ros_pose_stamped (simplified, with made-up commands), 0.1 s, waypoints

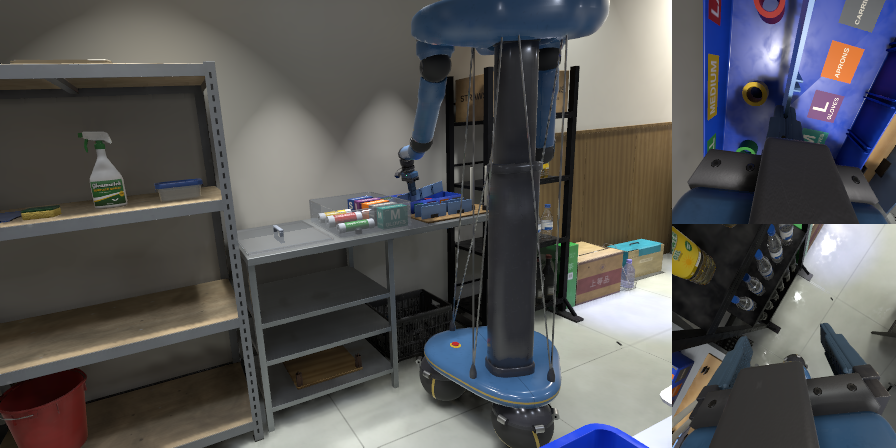R 433 -420 1055, 37 -21 -91, -50 -87 0, 94. L 638 173 882, 8 -17 -98, -93 -38 -1, 3. Base. Camera -1512 728 1234, 97 -5 -22, -7 -99 -7
right_pose: {position: {x: 0.4332, y: -0.4197, z: 1.0546}, orientation: {x: 0.943, y: -0.251, z: 0.209, w: 0.056}}
right_gripper: {position: 0.0940}
left_pose: {position: {x: 0.6380, y: 0.1734, z: 0.8816}, orientation: {x: 0.826, y: -0.555, z: 0.083, w: 0.049}}
left_gripper: {position: 0.0031}
base: {forward: 0.0000, left: 0.0000, turn_left: 0.000}

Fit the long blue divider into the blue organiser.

right_pose: {position: {x: 0.4331, y: -0.4196, z: 1.0554}, orientation: {x: 0.944, y: -0.251, z: 0.208, w: 0.056}}
left_pose: {position: {x: 0.6378, y: 0.1739, z: 0.8906}, orientation: {x: 0.828, y: -0.555, z: 0.068, w: 0.047}}
left_gripper: {position: 0.0003}
base: {forward: 0.0002, left: -0.0002, turn_left: -0.001}
